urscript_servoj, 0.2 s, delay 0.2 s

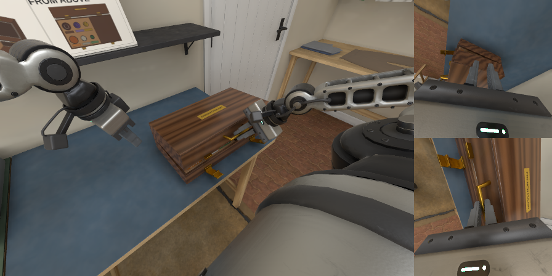R joints 63 113 -89 130 -91 28 -80, 329 -383 128, 54 26 -80, 83 -1 56, 10. L joints 106 8 -104 87 107 -62 -1, 441 -91 211, 7 -30 -95, 97 23 0, 20. Torso joints 423. Base. Head -40 45. Camera 103 -52 498, 54 -45 -71, -64 -77 0
servoj([1.0999, 1.9654, -1.5595, 2.2713, -1.5829, 0.4942, -1.3990]) # right
rq_move(232) # right
servoj([1.8480, 0.1356, -1.8068, 1.5133, 1.8710, -1.0805, -0.0238]) # left
rq_move(209) # left
set_torso([0.423])
set_base([0.000, 0.000, 0.0000])
set_head([-0.6982, 0.7860])

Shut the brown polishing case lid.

servoj([1.0843, 1.9603, -1.5848, 2.2621, -1.6072, 0.4625, -1.4002]) # right
rq_move(239) # right
servoj([1.8481, 0.1346, -1.8069, 1.5131, 1.8707, -1.0805, -0.0230]) # left
set_base([0.000, 0.000, -0.0001])
